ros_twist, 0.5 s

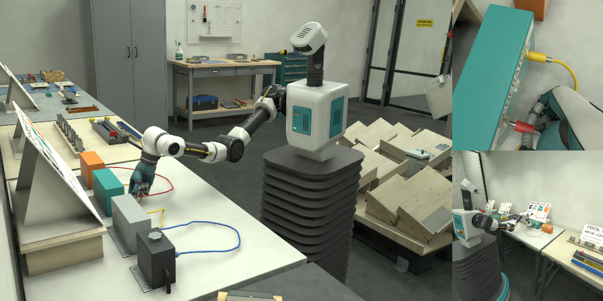R 731 -217 31, 60 42 -68, -22 -74 -64, 2, tips 16 34 106, 19 58 108, 7 45 63, -10 43 56, -22 42 51. Base. Camera 1358 832 612, -68 -66 -32, -71 71 3

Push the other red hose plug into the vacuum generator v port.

twist: {linear: {x: 0.029, y: -0.009, z: 0.002}, angular: {x: 0.00, y: 0.00, z: 0.00}}
gripper: {position: 0.000}
thumb: {thumb_x: 0.000, thumb_y: 0.000, thumb_z: 0.000}
index: {index_x: 0.000, index_y: 0.000, index_z: 0.000}
middle: {middle_x: 0.000, middle_y: 0.000, middle_z: 0.000}
ring: {ring_x: 0.000, ring_y: 0.000, ring_z: 0.000}
little: {little_x: 0.000, little_y: 0.000, little_z: 0.000}
cmd_vel: {linear: {x: -0.001, y: 0.000}, angular: {z: 0.000}}
